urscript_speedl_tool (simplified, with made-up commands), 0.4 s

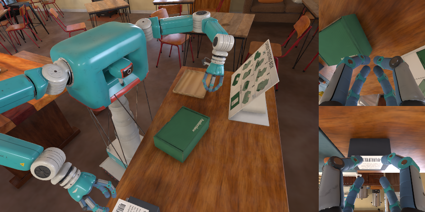R -222 604 224, 61 76 -22, 75 -46 47, 47, tips 0 -30 123, 30 0 123, 0 30 123, -31 0 124. L 202 544 703, -21 94 -26, 26 31 91, 13, tips 0 13 123, 13 0 123, 0 -13 123, -13 0 123. Base. Camera 719, -6 67 74, 100 8 0

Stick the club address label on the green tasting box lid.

right: speedl(in_tool([0.004, -0.020, 0.083, 0.00, 0.00, 0.00]), a=5)
right: rq_move(161)
right: set_thumb([0.000, 0.000, 0.000])
right: set_index([0.000, 0.000, 0.000])
right: set_middle([0.000, 0.000, 0.000])
right: set_ring([0.000, 0.000, 0.000])
left: speedl(in_tool([0.000, 0.000, 0.000, 0.00, 0.00, 0.00]), a=5)
left: rq_move(230)
left: set_thumb([0.000, 0.000, 0.000])
left: set_index([0.000, 0.000, 0.000])
left: set_middle([0.000, 0.000, 0.000])
left: set_ring([0.000, 0.000, 0.000])
set_base([0.000, 0.000, 0.000])
